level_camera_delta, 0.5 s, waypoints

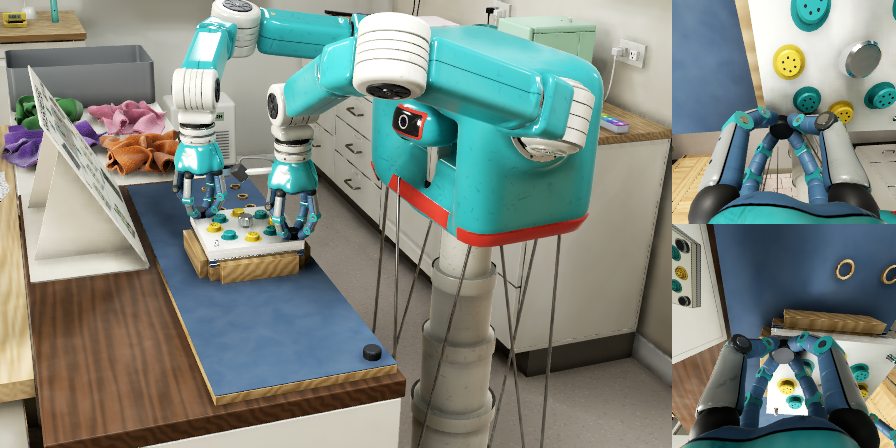R -219 573 1417, 0 100 1, 94 0 -34, 17, tips 0 -15 121, 15 0 121, 0 15 122, -15 0 121. L -56 573 1341, 0 100 0, -87 0 49, 18, tips 0 14 121, 17 0 122, 0 -17 123, -14 0 122. Base. Camera 656, 1 39 92, 100 -3 0

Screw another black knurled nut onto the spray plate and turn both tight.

R499498501500621501485t500526482i466500472m500464469r534500472 L499499497500616501485t500483490i470499480m502530480r525498483 B500500500
